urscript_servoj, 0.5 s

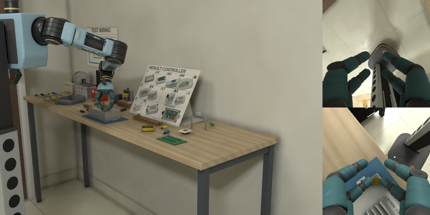R joints 66 39 -92 89 81 -101 -69, 380 -226 79, -42 -27 -86, -54 84 0, 27, tips 19 -22 131, 19 22 131, -19 14 129, -19 -14 129. L joints 108 106 -119 135 -102 85 -24, 301 378 181, 0 0 -100, 58 -82 0, 21, tips 18 19 131, 19 -19 131, -19 -19 131, -19 19 131. Torso joints 814. Base. Camera -1021 -1377 461, 84 49 -21, 50 -86 -1
servoj([1.1450, 0.6771, -1.5980, 1.5621, 1.4194, -1.7702, -1.2092]) # right
rq_move(193) # right
set_thumb([0.019, -0.022, 0.131]) # right
set_index([0.019, 0.022, 0.131]) # right
set_middle([-0.019, 0.014, 0.129]) # right
set_ring([-0.019, -0.014, 0.129]) # right
servoj([1.8877, 1.8577, -2.0807, 2.3595, -1.7849, 1.4886, -0.4201]) # left
rq_move(206) # left
set_thumb([0.018, 0.019, 0.131]) # left
set_index([0.019, -0.019, 0.131]) # left
set_middle([-0.019, -0.019, 0.131]) # left
set_ring([-0.019, 0.019, 0.131]) # left
set_torso([0.814])
set_base([0.000, 0.000, 0.0000])

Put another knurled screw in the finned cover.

servoj([0.9633, 0.9684, -1.3741, 1.6192, 1.7378, -1.3973, -0.2792]) # right
rq_move(192) # right
set_middle([-0.019, -0.002, 0.122]) # right
set_ring([-0.019, 0.002, 0.122]) # right
servoj([1.8886, 1.8578, -2.0792, 2.3606, -1.7837, 1.4910, -0.4192]) # left
set_ring([-0.019, 0.018, 0.131]) # left
set_base([0.000, 0.000, 0.0001])
